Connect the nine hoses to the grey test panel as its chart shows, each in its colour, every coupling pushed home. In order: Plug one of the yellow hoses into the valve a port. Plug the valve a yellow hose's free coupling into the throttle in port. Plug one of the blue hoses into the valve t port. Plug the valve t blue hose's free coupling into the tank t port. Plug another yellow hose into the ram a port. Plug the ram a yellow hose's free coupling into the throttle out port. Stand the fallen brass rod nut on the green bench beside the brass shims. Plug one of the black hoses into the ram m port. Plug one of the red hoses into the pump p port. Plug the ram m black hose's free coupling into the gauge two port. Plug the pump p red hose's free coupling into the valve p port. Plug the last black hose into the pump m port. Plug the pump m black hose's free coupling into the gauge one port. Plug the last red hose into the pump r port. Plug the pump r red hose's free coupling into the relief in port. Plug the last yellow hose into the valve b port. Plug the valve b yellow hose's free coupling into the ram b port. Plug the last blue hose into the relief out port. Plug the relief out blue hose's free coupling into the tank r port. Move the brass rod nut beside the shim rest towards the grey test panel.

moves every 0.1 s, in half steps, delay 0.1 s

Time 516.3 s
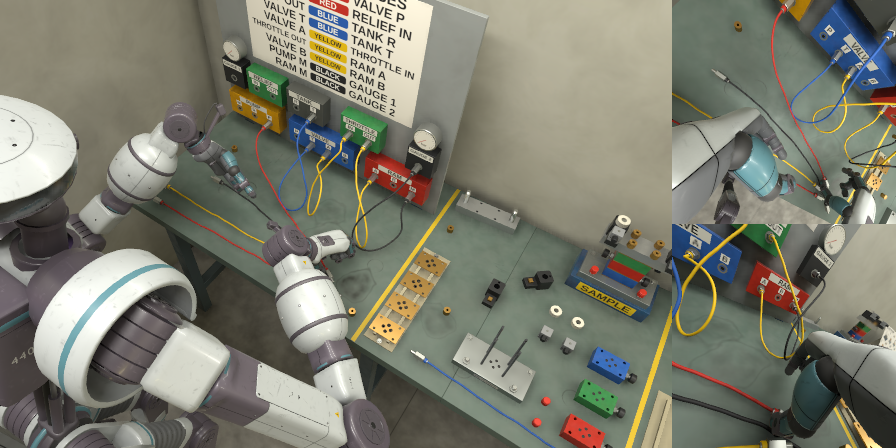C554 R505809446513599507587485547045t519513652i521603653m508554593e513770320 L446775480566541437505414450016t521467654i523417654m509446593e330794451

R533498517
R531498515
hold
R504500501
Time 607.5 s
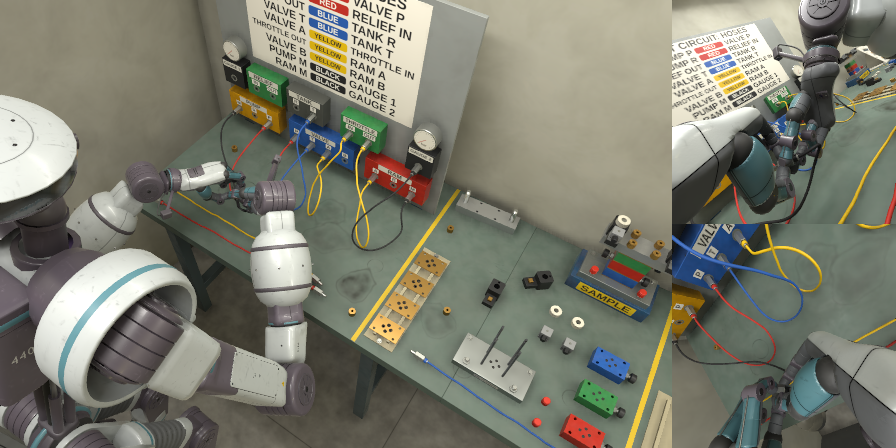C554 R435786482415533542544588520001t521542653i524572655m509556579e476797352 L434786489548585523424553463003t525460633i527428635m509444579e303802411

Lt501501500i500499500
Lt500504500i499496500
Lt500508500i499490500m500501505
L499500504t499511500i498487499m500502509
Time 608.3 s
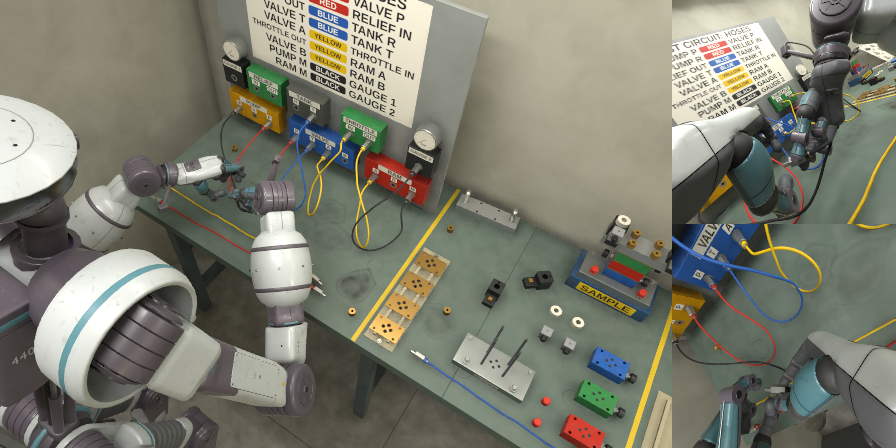C554 R435786482416533542544588520001t521542653i524572655m509555579e476797352 L431784494548585523424553463027t524475635i525410635m509446590e301801414

L448444553498494502500t498509514i497490514
R496498501500502500500 L439452546497488505500t500507512i499496512e478484530
R485490508500510500500 L432478533495480507500t500504506i499497507e488498488
R469482519498518498500 L430506517493470509500t501501502e497512454
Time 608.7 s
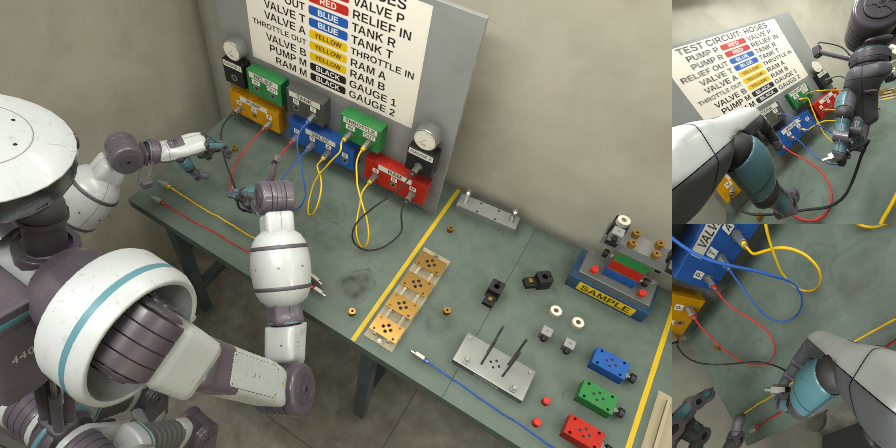C554 R435786483416533543544588519001t521542653i524572655m509555579e476797352 L419773504545586524425551457044t521487651i522399651m509446593e295797424

R453472534498526498500 L431522509493466509500t500500499e504518439
R445466549495532497500e476498565 L435528508493466509500t500500499e510518436
R446462565495536497500e513472583 L435528508493466509500
R454464576495536497500e511466595 L436528508492466511500
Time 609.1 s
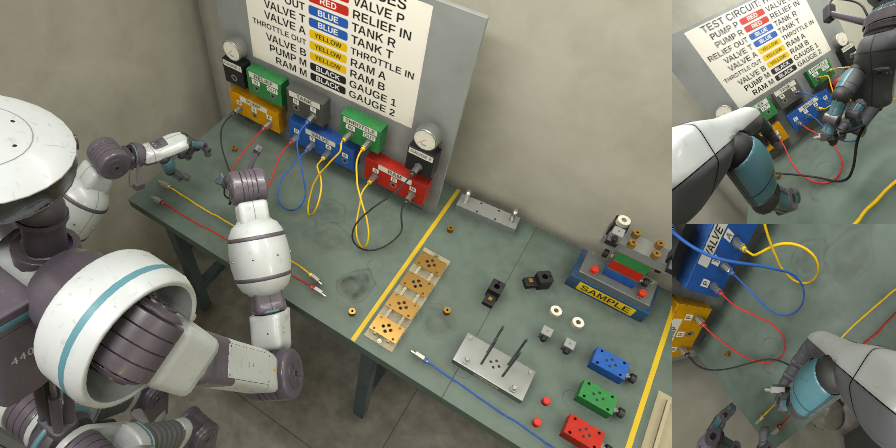C554 R425779492427536558549587507001t521542653i524572655m509555579e469798361 L404778507533590528435544438045t521487652i521397653m509446593e295799413

R463468585495536497500e474476603 L440532508492466511500t498500500
R468468592495534497500e446480608 L444528507493468509500
R471468596497534496500e440474607 L454520505495476509500
R473470597497534496500e440468603 L470514503497484507500
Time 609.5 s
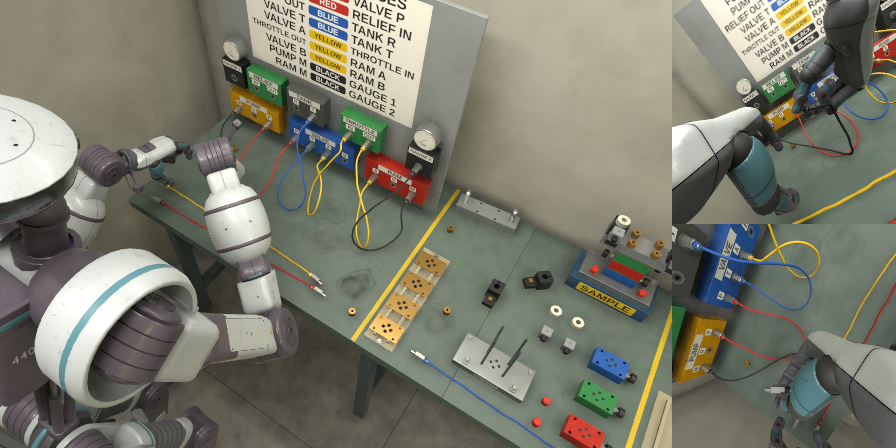C554 R418773511445539574550586491001t521542653i524572655m509555579e465792383 L391783508521593530449536422045t520487651i521397653m509446593e299802402

R475470597495534497500e464450605 L486508502
R477470599495534497500e501426609
R480470600497534496500e503416607 L500500500
R481470598497532496500e444438594
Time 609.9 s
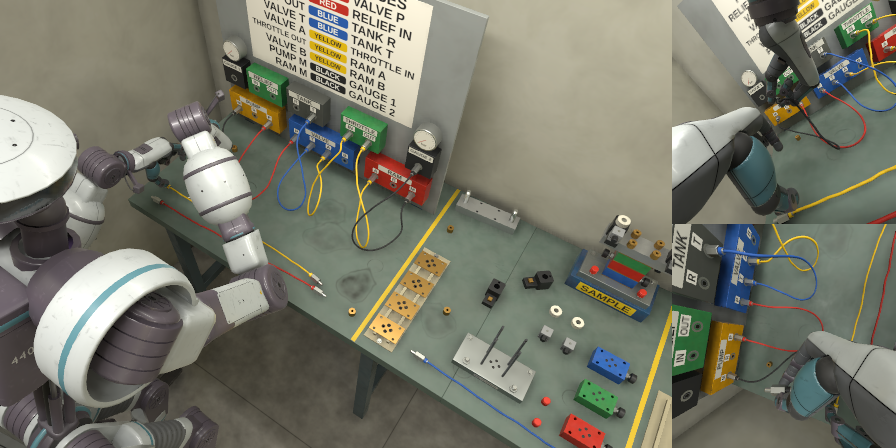C554 R413766533466543584549584477001t521542653i524572655m509555579e458781406 L388785509517594530452534419045t520487651i521397653m509446593e300803400

R483472596495530497500e395458580
R485480594495528497500e384460569
R498488589497522496500e410456557
R513496581500516498500e439454546
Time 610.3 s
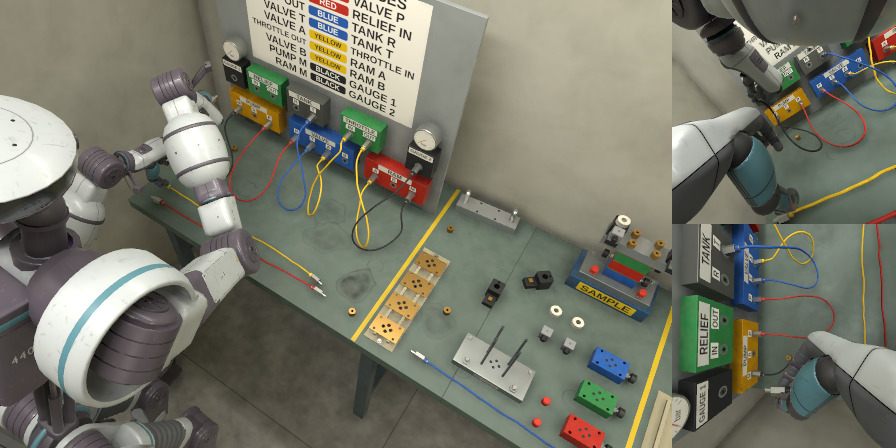C554 R410761554485546587544582464001t521542653i524572655m509555579e441769424 L387785509517594530452534419045t520487651i521397653m509446593e300803399

R526504573500512500500
R532506562500508500500
R530512548
R524510535e513478516
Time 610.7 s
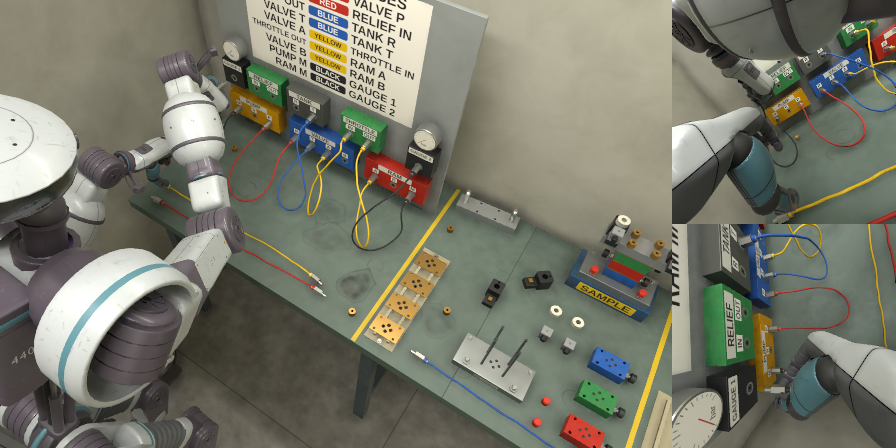C554 R416762569492547588542582460001t521542653i524572655m509555579e432759433 L388785508517594530452534419045t520487651i521397653m509446593e300802399

R515506518
hold
hold
hold
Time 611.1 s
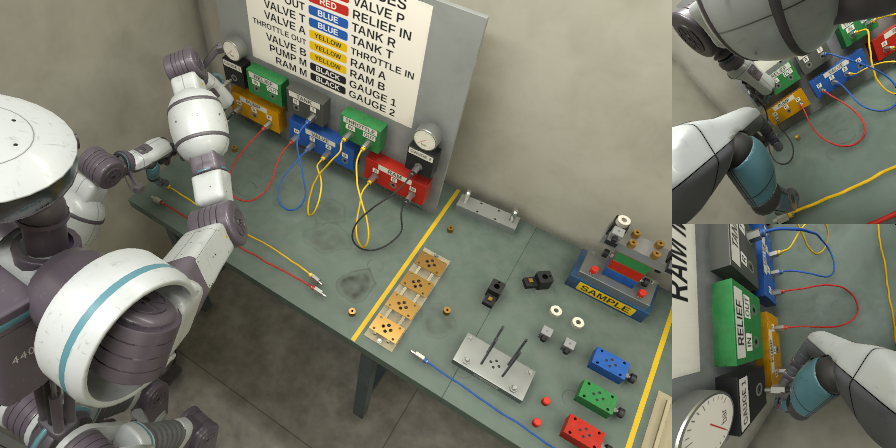C554 R418763572492547588542582460001t521542653i524572655m509555579e434756435 L388785509517594530452534419045t520487651i521397653m509446593e300802399

R500502502
R503502506
R506502509
R506502509498502500500
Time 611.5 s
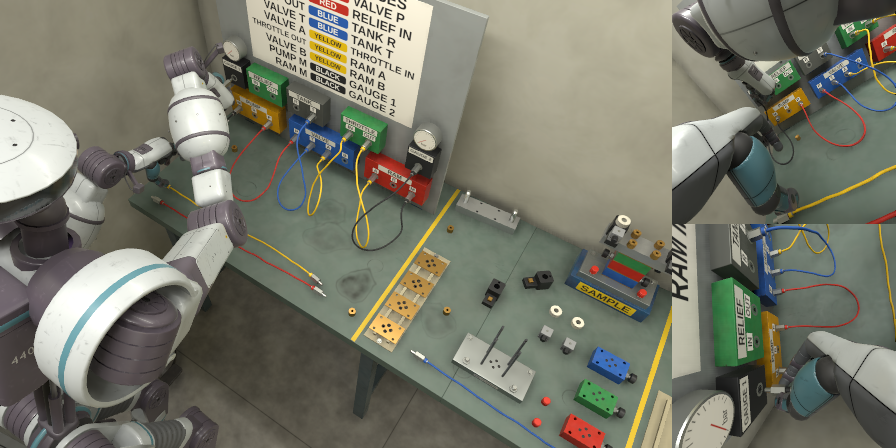C554 R418763573492547588542582461001t521542653i524572655m509555579e434756435 L388785508517594530452534419045t520487651i521397653m509446593e300802399

R506502509
R505500507
R505502507
R505500507
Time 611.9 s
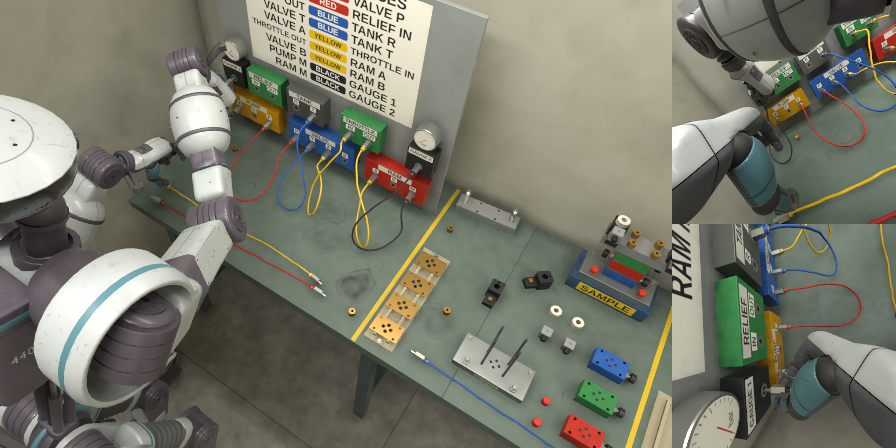C554 R420763575493547588542581459001t521542653i524572655m509555579e434754436 L388785509517594530452534419045t520487651i521397653m509446593e300802399

R505500507
R505500507
R506500509
R506500511e509488507
